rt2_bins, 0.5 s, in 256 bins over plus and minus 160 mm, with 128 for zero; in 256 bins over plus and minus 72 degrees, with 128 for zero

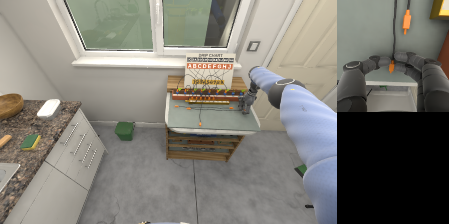R 965 -590 854, 0 0 -100, 100 -5 0, 7, tips 0 -16 159, 15 12 160, -15 13 160. Base. Camera 139 -6 1712, 68 2 -73, 2 -100 0

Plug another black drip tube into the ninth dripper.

0 127 128 138 128 128 128 247 128 126 128 128 122 128 128 131 128 128 128 128
